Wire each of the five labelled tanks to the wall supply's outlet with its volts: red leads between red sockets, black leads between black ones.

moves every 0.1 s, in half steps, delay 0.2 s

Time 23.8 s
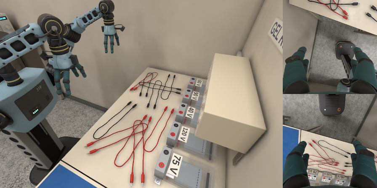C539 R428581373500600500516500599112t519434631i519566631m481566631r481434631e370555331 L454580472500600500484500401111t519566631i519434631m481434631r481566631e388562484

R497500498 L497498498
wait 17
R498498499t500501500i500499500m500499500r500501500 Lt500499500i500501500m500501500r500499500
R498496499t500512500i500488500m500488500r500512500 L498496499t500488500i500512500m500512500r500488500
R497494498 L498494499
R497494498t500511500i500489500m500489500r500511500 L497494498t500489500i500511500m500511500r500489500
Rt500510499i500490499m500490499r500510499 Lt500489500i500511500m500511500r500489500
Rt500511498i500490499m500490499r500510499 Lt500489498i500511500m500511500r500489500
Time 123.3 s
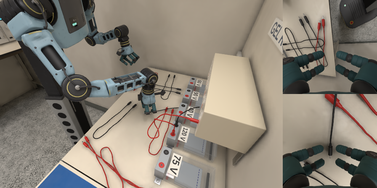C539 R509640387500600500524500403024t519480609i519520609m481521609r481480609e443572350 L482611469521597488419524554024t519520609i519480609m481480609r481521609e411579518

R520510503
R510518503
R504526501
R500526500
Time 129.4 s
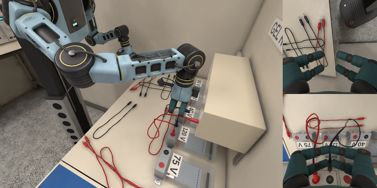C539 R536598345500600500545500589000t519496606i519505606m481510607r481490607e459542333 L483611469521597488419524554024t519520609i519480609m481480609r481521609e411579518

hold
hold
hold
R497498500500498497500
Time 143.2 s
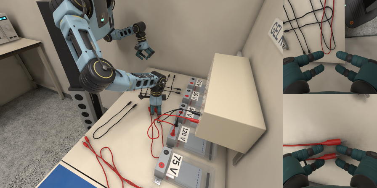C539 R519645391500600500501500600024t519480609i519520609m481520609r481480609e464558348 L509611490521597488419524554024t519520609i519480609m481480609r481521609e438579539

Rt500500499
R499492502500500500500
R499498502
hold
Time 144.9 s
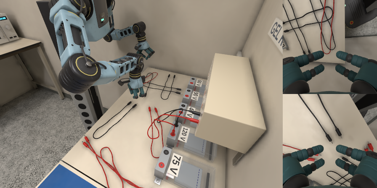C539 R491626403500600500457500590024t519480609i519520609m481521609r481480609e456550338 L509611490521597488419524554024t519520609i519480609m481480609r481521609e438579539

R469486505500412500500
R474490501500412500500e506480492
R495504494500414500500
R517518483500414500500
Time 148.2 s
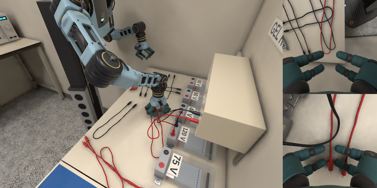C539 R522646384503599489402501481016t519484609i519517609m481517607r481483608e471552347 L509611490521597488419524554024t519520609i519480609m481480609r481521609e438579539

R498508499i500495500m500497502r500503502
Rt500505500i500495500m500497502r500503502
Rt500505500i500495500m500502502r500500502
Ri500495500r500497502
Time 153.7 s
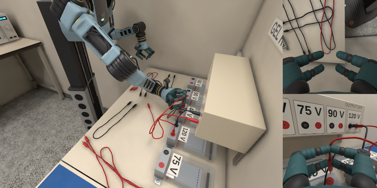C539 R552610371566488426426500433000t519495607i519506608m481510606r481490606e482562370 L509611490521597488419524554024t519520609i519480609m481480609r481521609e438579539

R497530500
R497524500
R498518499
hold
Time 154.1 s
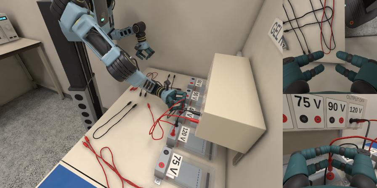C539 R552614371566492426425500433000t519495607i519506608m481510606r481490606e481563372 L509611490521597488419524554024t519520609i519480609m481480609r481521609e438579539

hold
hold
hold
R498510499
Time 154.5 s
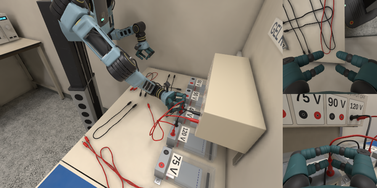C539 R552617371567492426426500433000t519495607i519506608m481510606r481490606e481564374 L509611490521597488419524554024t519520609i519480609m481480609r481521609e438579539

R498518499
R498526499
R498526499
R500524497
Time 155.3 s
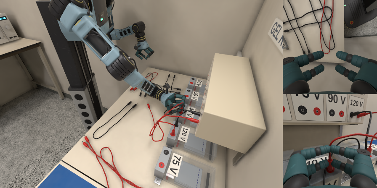C539 R552619371566492426425501433000t519495607i519506608m481510606r481490606e480566377 L508611491521597488419524554024t519520609i519480609m481480609r481521609e438579539

R498502499t500509491i500485484m500485486r500515486
R498500499t500496498i500500496m500498497r500502497
Rt500486502i500513501m500508502r500491502
Rt500485503i500515502m500510503r500489503
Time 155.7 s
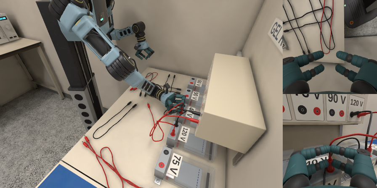C539 R552619371567493426426501433000t519495607i519506608m481510607r481490607e480566376 L509611490521597488419524554024t519520609i519480609m481480609r481521609e438579539

Rt500488503i500515503m500510503r500489503
Rt500495501i500507501r500491502
Rt500499500m500502500r500493501
Rr500499500
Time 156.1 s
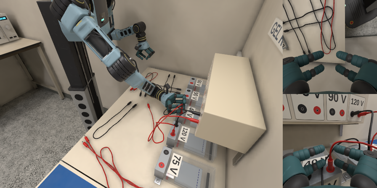C539 R552620371567493426426500433021t519481609i519518609m481519609r481482609e480566376 L509611490521597488419524554024t519520609i519480609m481480609r481521609e438579539

Rr500502500
Rm500499500
Rr500503500
hold
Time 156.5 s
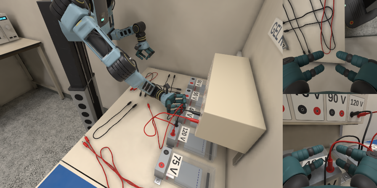C539 R552619371567493426426500433024t519480609i519520609m481521609r481477609e480566376 L509611490521597488419524554024t519520609i519480609m481480609r481521609e438579539

hold
hold
hold
hold
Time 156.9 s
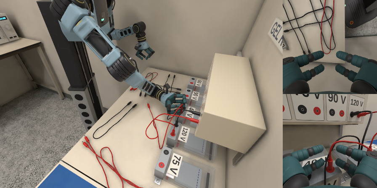C539 R552619371567493426426500433024t519480609i519520609m481520609r481480609e480566376 L509611490521597488419524554024t519520609i519480609m481480609r481521609e438579539

hold
hold
hold
hold
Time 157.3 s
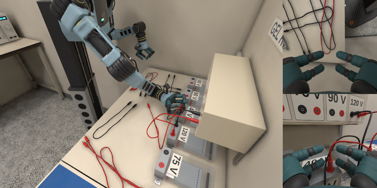C539 R552619371567493426426500433024t519480609i519520609m481520609r481480609e480566376 L509611490521597488419524554024t519520609i519480609m481480609r481521609e438579539

hold
hold
hold
hold
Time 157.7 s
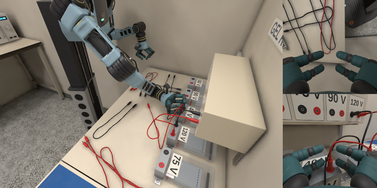C539 R552619371567493426426500433024t519480609i519520609m481520609r481480609e480566376 L509611490521597488419524554024t519520609i519480609m481480609r481521609e438579539

hold
R483498517
R467494535503500500500
R445484559507502500500e502498494
R434474570517506500500
R434466563539516501500
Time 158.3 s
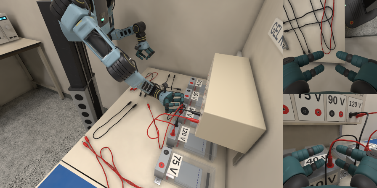C539 R549619374567494426426501433024t519480609i519520609m481520609r481480609e480566376 L509611490521597488419524554024t519520609i519480609m481480609r481521609e438579539

R444462543560526502500
R451466519574534500500
R452472502580538499500e467496441
R449480488578544498500e455502442
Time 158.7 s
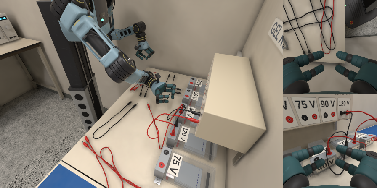C539 R538614384559514421420515443024t519480609i519520609m481520609r481480609e480564371 L509611490521597488419524554024t519520609i519480609m481480609r481521609e438579539

R448488479577548497500
R449496475574552494500
R449502475569554494500
R451506476568558493500
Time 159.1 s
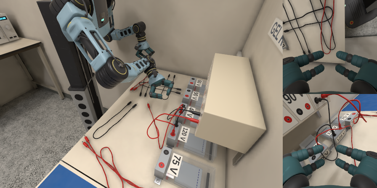C539 R530612382542547422410533472024t519480609i519520609m481520609r481480609e473564361 L509611490521597488419524554024t519520609i519480609m481480609r481521609e438579539

R451508476565562493500
R451508479560566492500
R450508481556570491500
R450508483552572491500
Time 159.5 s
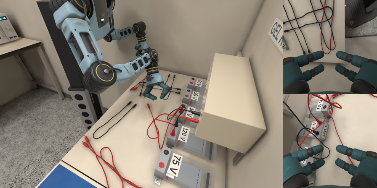C539 R520614378518578440411538524024t519480609i519520609m481520609r481480609e464563353 L509611490521597488419524554024t519520609i519480609m481480609r481521609e438579539

R452510484550574489500
R453510486547576490500
R453508486543578489500
R453508486538582488500
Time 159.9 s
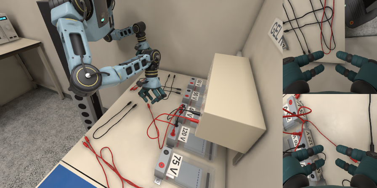C539 R512616376502593464433528569024t519480609i519520609m481520609r481480609e454562347 L509611490521597488419524554024t519520609i519480609m481480609r481521609e438579539

R453508486534582488500
R453508486529584487500e421484482
R453508486527584487500
R453510483521586485500
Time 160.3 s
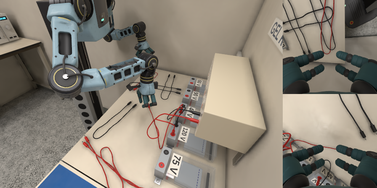C539 R504618374497599487476512596024t519480609i519520609m481520609r481480609e442560342 L509611490521597488419524554024t519520609i519480609m481480609r481521609e438579539

R453510480516586485500
R449512475511586481500e401482509
R446514473507582480500e392488525
R444514469503572482500
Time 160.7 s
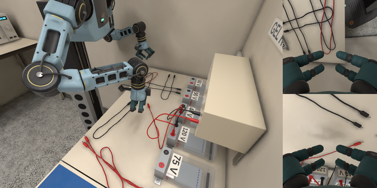C539 R497620371503600501527499596024t519480609i519520609m481520609r481480609e428556339 L509611490521597488419524554024t519520609i519480609m481480609r481521609e438579539

R449512468501558486500
R465508477499536492500
hold
hold
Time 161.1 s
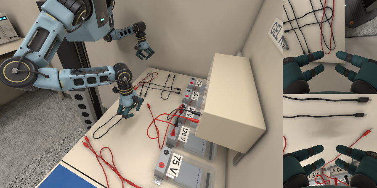C539 R488622365514599500563491577024t519480609i519520609m481520609r481480609e410554344 L509611490521597488419524554024t519520609i519480609m481480609r481521609e438579539

hold
hold
hold
hold
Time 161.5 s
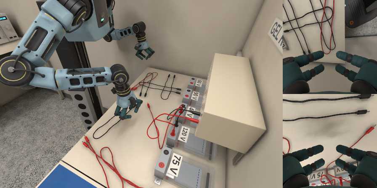C539 R487622364514599499566491575024t519480609i519520609m481520609r481480609e406554346 L509611490521597488419524554024t519520609i519480609m481480609r481521609e438579539

B503498500
R499500502 B512491500
B524480500
B535471499
B542465499
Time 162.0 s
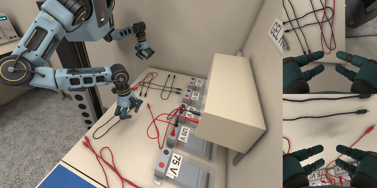C539 R488622364515599499566491575024t519480609i519520609m481520609r481480609e408554344 L510611489521597488419524554024t519520609i519480609m481480609r481521609e439579538

B546463499
B544465500
B537470500
B527478500
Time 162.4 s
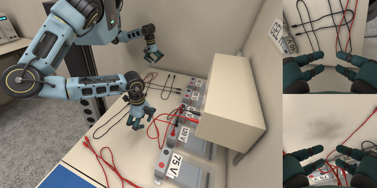C539 R504622348514599499566491575024t519480609i519520609m481520609r481480609e423554330 L526611474521597488419524554024t519520609i519480609m481480609r481521609e455579523

B515488500
hold
hold
hold
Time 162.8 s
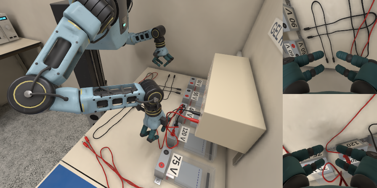C539 R516623337514599499566491575024t519480609i519520609m481520609r481480609e434554319 L538612463521597489419523554024t519520609i519480609m481480609r481521609e466579513

hold
hold
hold
hold
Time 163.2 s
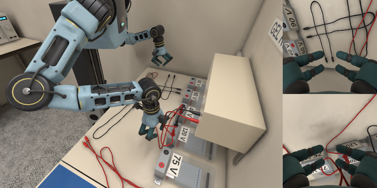C539 R514622339515599499566491575024t519480609i519520609m481520609r481480609e434554320 L537611464521597488419524554024t519520609i519480609m481480609r481521609e466579513

hold
R498498503500502500500 L500500507
R498498503501512498500 L518506523502496504500
R499500502503524500500 L541516542505490511500
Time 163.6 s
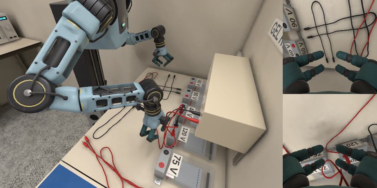C539 R515622338514599499566491575024t519480609i519520609m481520609r481480609e434554320 L537611463521597489419524554024t519520609i519480609m481480609r481521609e466579513

R499500502506536499500 L564534565509480519500
R500500503506544499500 L576554576511474525500
R499500502506544499500 L562586561511472528500
R499500502504538501500 L539610538513474527500
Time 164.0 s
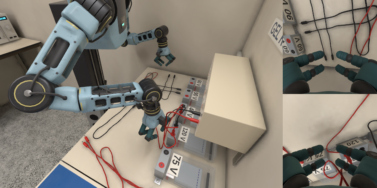C539 R515622338515599499574490567024t519480609i519520609m481520609r481480609e434556322 L543614469516598492416518550024t519520609i519480609m481480609r481521609e471580512

R497498500503524500500 L515616516509484519500
L504602505
L497566500502498501500
hold
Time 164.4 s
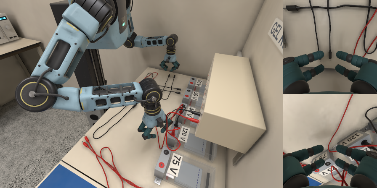C539 R515622338514599499586488549024t519480609i519520609m481520609r481480609e432559326 L551628477502600498408502539024t519520609i519480609m481480609r481521609e480581508

hold
hold
R499500502
L499502502
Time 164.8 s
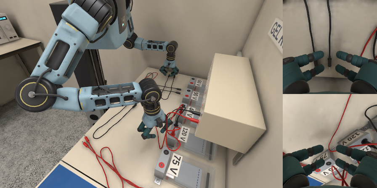C539 R515622338515599498588487546024t519480609i519520609m481520609r481480609e432559326 L551639478500600500407500537024t519520609i519480609m481480609r481521609e480581507

L498510499
L498520499
L500530497
L498532499
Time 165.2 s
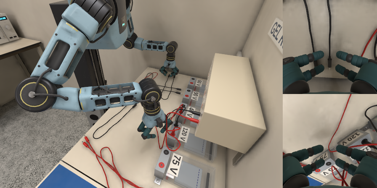C539 R515622338515599498588488546024t519480609i519520609m481520609r481480609e432559326 L551640478500600500407500537024t519520609i519480609m481480609r481521609e480581507

L498530499
L499524502
L499514502
L499506502500498497500
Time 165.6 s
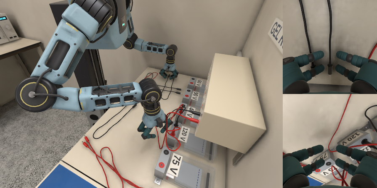C539 R515622338515599499588488546024t519480609i519520609m481520609r481480609e432559326 L551645477500600500407500537024t519520609i519480609m481480609r481521609e481582506

hold
Li500499500
hold
Lt500495500i500505500m500505500r500495500
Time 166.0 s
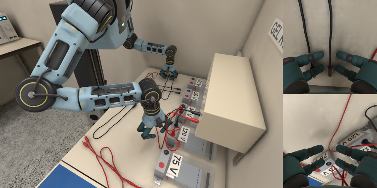C539 R515622338515599499588487546024t519480609i519520609m481520609r481480609e432559326 L551646477501600500407501536023t519520609i519480609m481480609r481520609e480582506

L499506502i500505500
L499508502
Lt500496501i500504501m500505501r500496501
L498508503t500496501i500504501m500504501r500496501
Lt500496501i500504501m500504501r500496501
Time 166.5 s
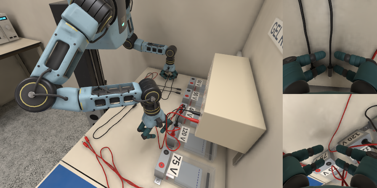C539 R515622338515599499588487546024t519480609i519520609m481520609r481480609e432559326 L551646477501600500407501536014t519515608i519484608m481484608r481516608e480582506

Lt500496501i500504501m500504501r500496501
Lt500496501i500504501m500499501r500501501
Lt500496501i500504501
Lt500496500i500505500
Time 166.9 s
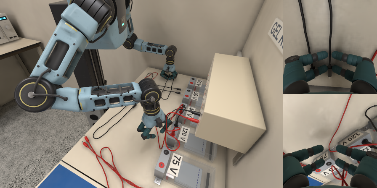C539 R515622338515599499588487546024t519480609i519520609m481520609r481480609e432559326 L551646477501600500407501536006t519511608i519488608m481488609r481512608e480582506

Lt500496501
Lt500495501i500505501
Lt500497498i500505497m500505497r500495497
Lt500491492i500515487m500516488r500484488
